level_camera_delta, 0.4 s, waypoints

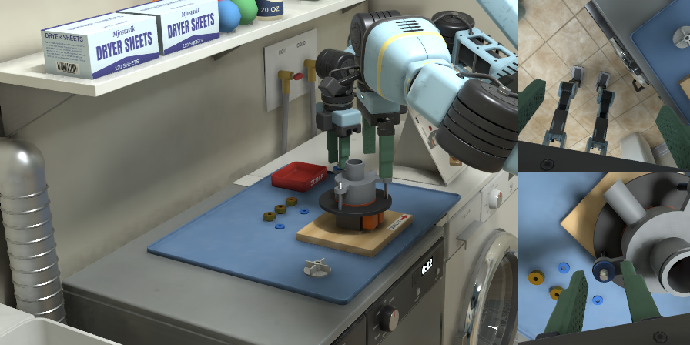R 144 642 1765, 0 100 0, 45 0 -89, 34. L 174 488 1344, 0 100 0, -10 0 100, 110. Base. Camera 794, -2 35 94, 100 5 0

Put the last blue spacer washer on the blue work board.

R500509500500500500500 L500500500 B500500500
